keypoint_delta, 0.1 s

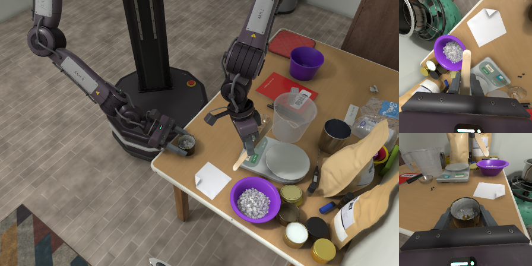R -43 891 644, 88 37 -29, -31 0 -95, 62. L 143 748 529, 24 94 -24, -19 29 94, 22. Camera 918, 0 79 62, 100 0 0

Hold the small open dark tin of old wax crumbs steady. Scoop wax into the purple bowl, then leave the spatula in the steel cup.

R500500500498501495502500506 L458487521515492489498508529
